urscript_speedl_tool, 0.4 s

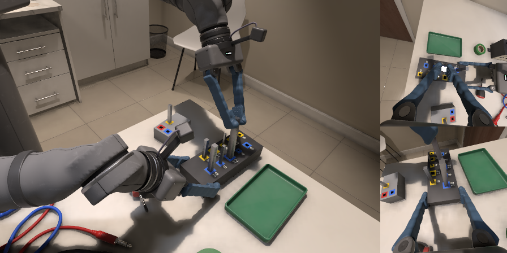R 47 439 363, 57 64 51, 66 0 -75, 80. L 122 341 437, 31 80 -51, -74 -14 -65, 11. Camera 465, 5 64 77, 100 -7 0

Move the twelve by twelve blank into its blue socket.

speedl(in_tool([0.000, 0.000, 0.000, 0.00, 0.00, 0.00]), a=5) # right
rq_move(111) # right
speedl(in_tool([0.004, 0.011, 0.004, 0.12, -0.13, 0.07]), a=5) # left
rq_move(255) # left
